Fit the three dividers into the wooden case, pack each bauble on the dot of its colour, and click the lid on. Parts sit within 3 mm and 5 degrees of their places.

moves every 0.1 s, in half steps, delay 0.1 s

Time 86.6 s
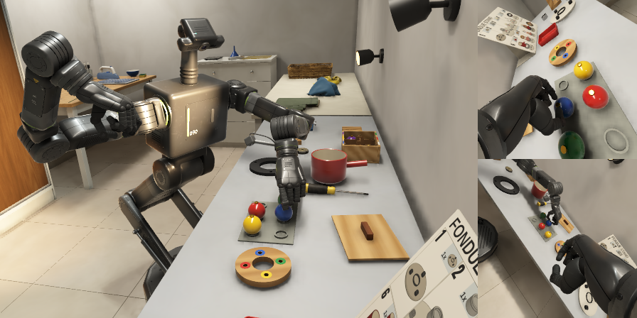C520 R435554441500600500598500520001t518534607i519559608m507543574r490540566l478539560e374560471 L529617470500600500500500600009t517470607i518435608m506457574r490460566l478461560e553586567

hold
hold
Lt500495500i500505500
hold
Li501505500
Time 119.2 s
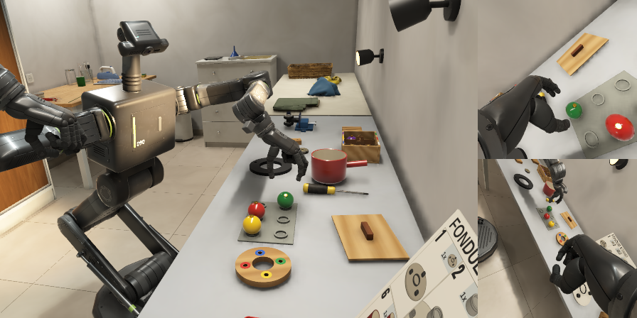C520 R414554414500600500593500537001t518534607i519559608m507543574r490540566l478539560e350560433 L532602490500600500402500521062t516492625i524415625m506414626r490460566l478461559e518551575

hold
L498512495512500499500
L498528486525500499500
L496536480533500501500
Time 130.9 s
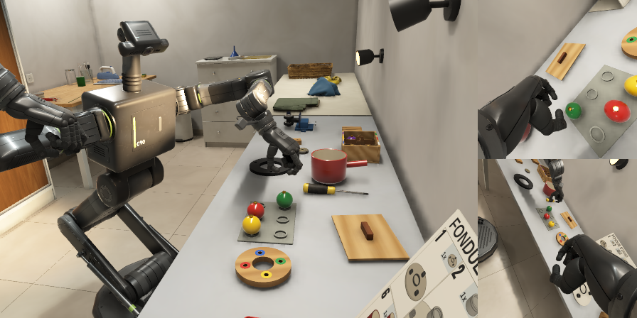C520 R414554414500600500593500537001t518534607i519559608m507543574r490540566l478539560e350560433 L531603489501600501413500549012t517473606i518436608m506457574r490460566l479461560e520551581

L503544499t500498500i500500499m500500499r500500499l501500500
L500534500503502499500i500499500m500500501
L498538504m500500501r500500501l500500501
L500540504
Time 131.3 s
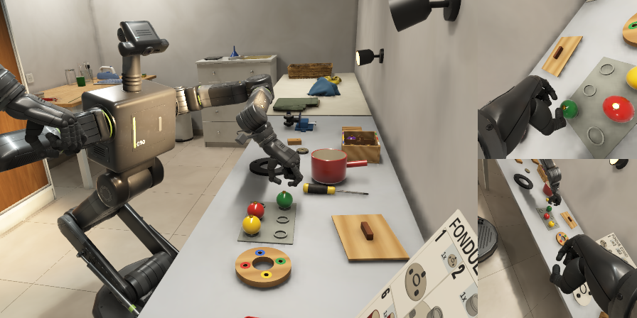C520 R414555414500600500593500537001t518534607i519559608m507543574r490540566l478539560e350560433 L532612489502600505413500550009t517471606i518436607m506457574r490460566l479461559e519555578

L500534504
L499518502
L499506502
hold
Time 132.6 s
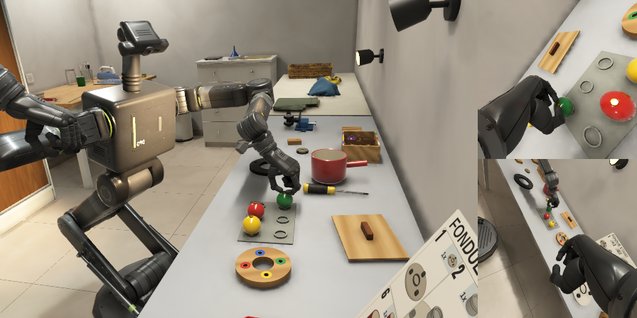C520 R414554414500600500593500537001t518534607i519559608m507543574r490540566l478539560e350560433 L532617489502600505413500550001t517466606i519443608m506457574r490460566l478461560e520558578

Lt500498499i500501499m500500499r500500499l501500499
Lt501495498i501502498m500500497r500500497l501500497
hold
L499494502i500504499m500500497r500500497l500500497
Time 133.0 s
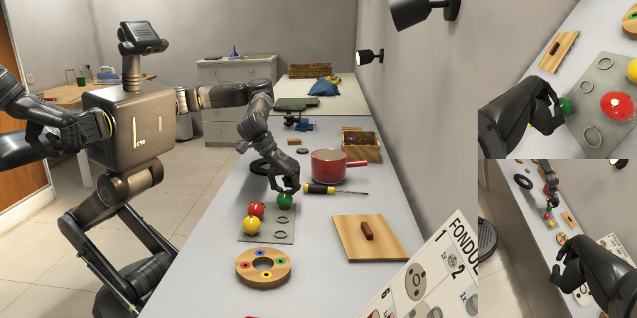C520 R414555414500600500593500537001t518534607i519559608m507543574r490540566l478539560e350560433 L532617489502600505413500550000t517466606i519444607m506457573r490460565l479461559e520558578

L499486502t500497499m500500497r500500497e497486496
L499478502m500500497r500500497l500500498
L497470501t500496499i501504498m500500497r500500497l501499498
L499460502m500500497l501499498
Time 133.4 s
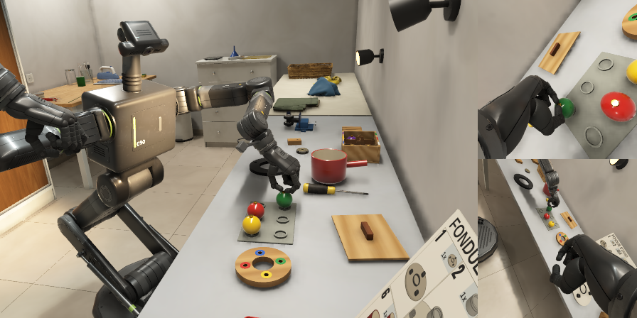C520 R414554414500600500593500537001t518534607i519559608m507543574r490540566l478539560e350560433 L532615489502600505413499550000t518466606i519445608m506457568r490460561l479460555e520556578

L499448502t500497499m500499498r500499498l500499498
L501426503r500498499
L502408505500498500500
L508394520500496500500m500500501l500500501e493448514
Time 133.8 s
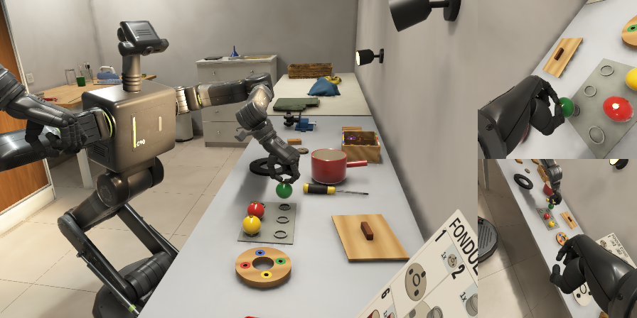C520 R414555414500600500593500537001t518534607i519559608m507543574r490540566l478539560e350560433 L532604489502600505413500550000t518465607i519445608m506456566r490459559l479459553e519550579

L520398541500492500500e496446531
L537424571500488500500
L548460592500484500500
L557484608500480500500
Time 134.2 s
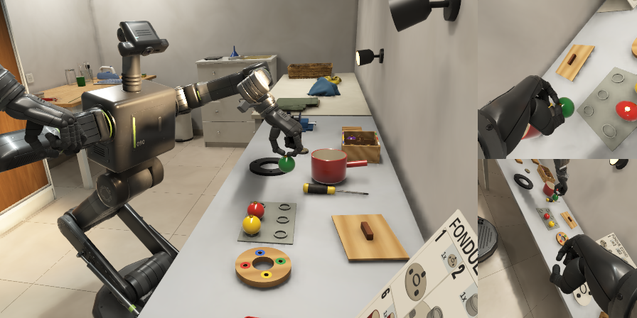C520 R414555414500600500593500537001t518534607i519559608m507543574r490540566l478539560e350560433 L535588495502600505411500546000t518465607i519445608m506456567r490458559l478459554e519543584

L558494610498478499500e510504589
L559496611498480499500e505502591
L558498610498480499500
L558500610499480502500
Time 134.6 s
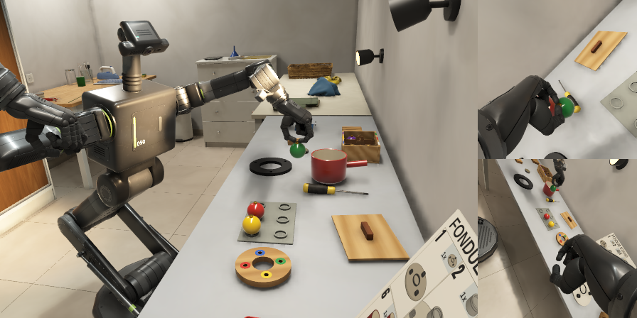C520 R414554414500600500593500537001t518534607i519559608m507543574r490540566l478539560e350560433 L546586516502600504406501533000t518465607i519445608m506456567r490458559l478459554e521544602

L558498608499480502500
L558498610500480500500e489510577
L558498610500478500500
L556498609498480499500
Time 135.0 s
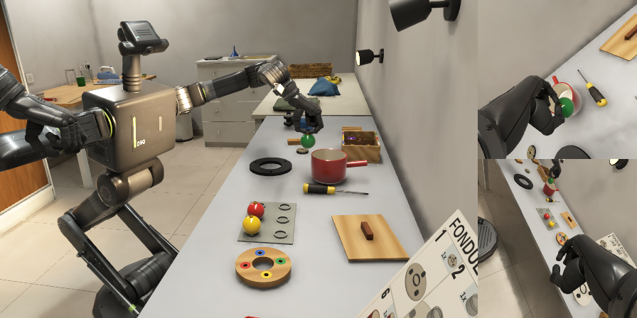C520 R414554414500600500593500537001t518534607i519559608m507543574r490540566l478539560e349559434 L559587539501600503402500518000t518465607i519445608m506456567r490458559l478459554e519547622

L559498611498480499500
L558500610498480499500
L559498611500478500500e479508557
L558498610500480500500
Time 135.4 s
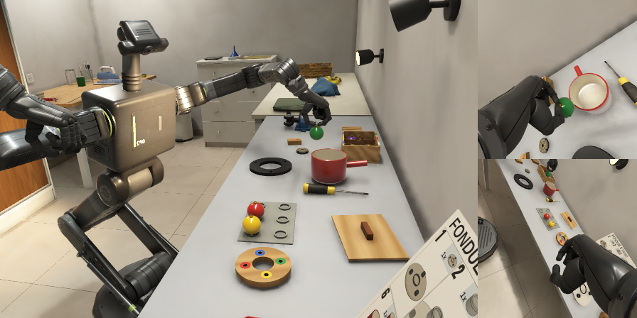C520 R414554414500600500593500537001t518534607i519559608m507543574r490540566l478539560e349560434 L569586558501600502400501507000t518465607i519445608m506456567r490458559l478459554e517550633

L558496610500480500500
L558498610498480499500
L558498610498478499500
L558498608498478499500
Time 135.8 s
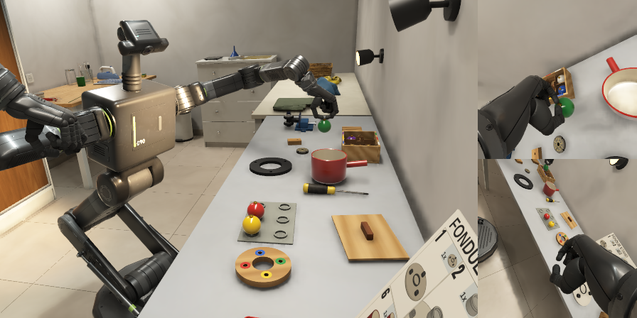C520 R414554414500600500593500537001t518534607i519559608m507543574r490540566l478539560e349559434 L581586579500600502400500493000t518465607i519445608m506456567r490458559l478459554e513552642

L557498608500480500500
L558498608500480500500e491500518
L558498610500480500500
L553498606499480497500
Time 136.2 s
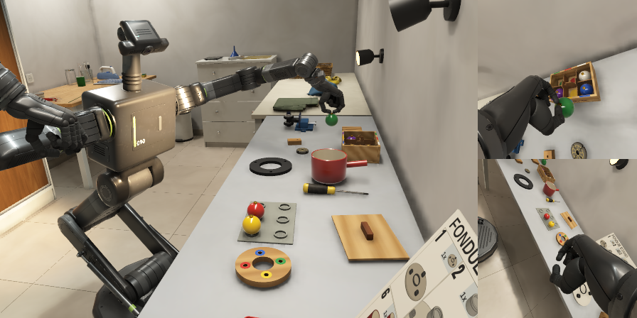C520 R414554414500600500593500537001t518534607i519559608m507543574r490540566l478539560e349560433 L592587600499600501402500479000t518465607i519445608m506456567r490458559l478459554e510554646

L549498600499482497500t500496498
L543498585499484497500i500505498m500500499l500500499
L535496566500486500500m500500498r499500499
L521498539
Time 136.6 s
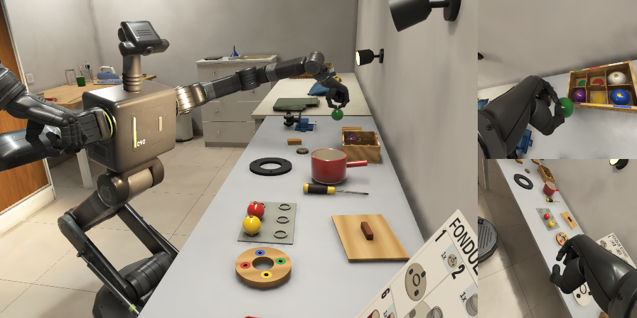C520 R414554414500600500593500537001t518534607i519559608m507543574r490540566l478539560e350560433 L602587619500600500406500467000t518465607i519445608m506456567r490458559l478459554e510555647

Li501504497
hold
L497496501
hold
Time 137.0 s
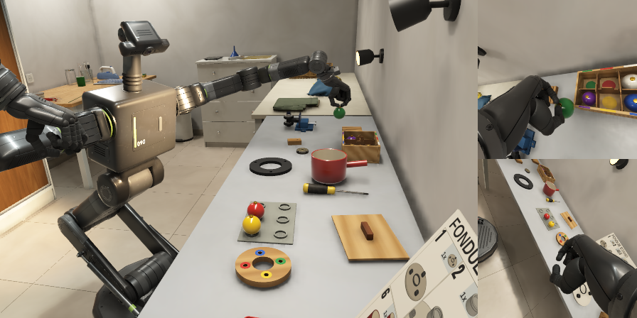C520 R414554414500600500593500537001t518534607i519559608m507543574r490540566l478539560e350560433 L605587624499600500407500464000t518466607i519446608m507456565r489458558l478459553e511554645

B502499501
B510496504
B522491510
B534486515
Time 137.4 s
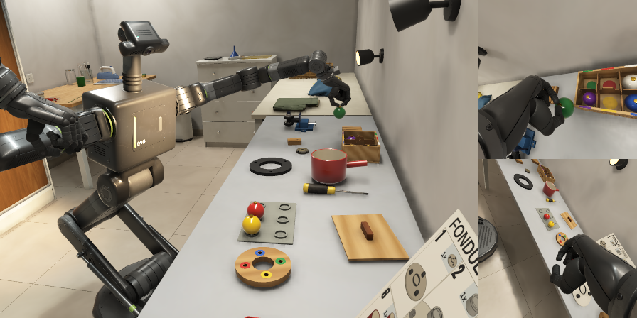C520 R416554413500600500592500538001t518534607i519559608m507543574r490540566l478539560e354560429 L606586624500600500407500463000t518466607i519446608m507456565r489458558l478459553e512554643

B544483520
B553480523
B558478525
B560476526
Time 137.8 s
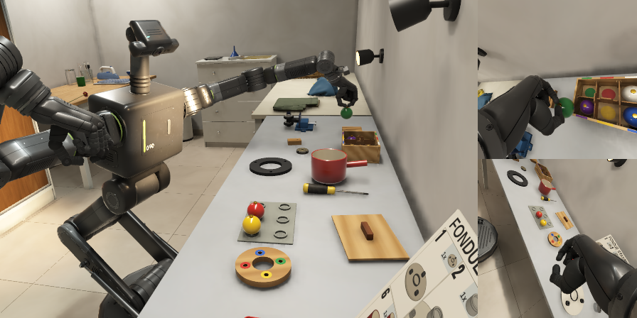C520 R435554399500600500590500543001t518534607i519559608m507543574r490540566l478539560e370560414 L613587619500600500409500458000t518466607i519446608m507456565r489458558l478459553e518554635

B559477526
B556478525
B549481522
B542484519
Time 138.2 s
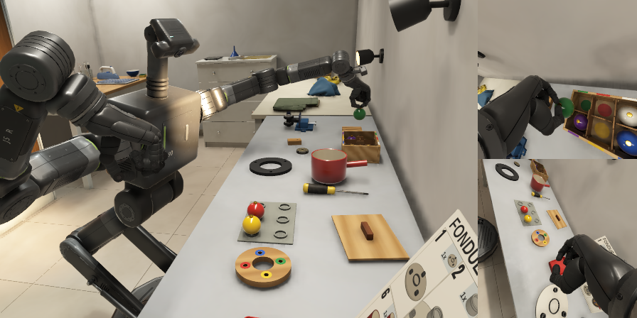C520 R464555380500600500587500550001t518534607i519559608m507543574r490540566l478539560e397560391 L625587613499600500413500452000t518466607i519446608m507456565r489458558l478459553e528554623

B531488514
B519493509
hold
hold
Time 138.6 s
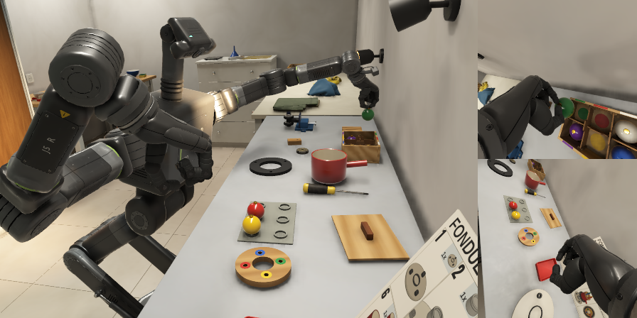C520 R481555371500600500585500553001t518534607i519559608m507543574r490540566l478539560e413560379 L631587611499600500415500448000t518466607i519446608m507456565r489458558l478459553e534555616

hold
hold
L504502495500500500500
hold
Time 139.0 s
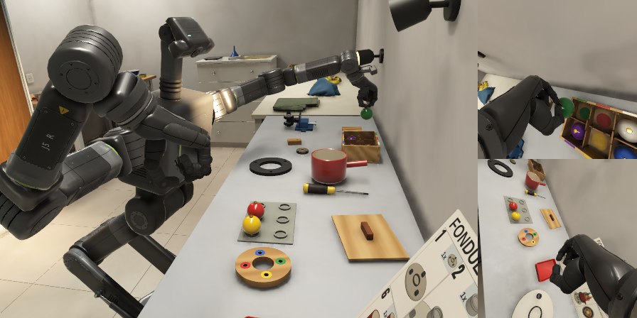C520 R480554372500600500585500553001t518534607i519559608m507543574r490540566l478539560e414560379 L630586612500600500415500448000t518466607i519446608m507456565r489458558l478459553e534554616

hold
hold
L497500501
L498518499
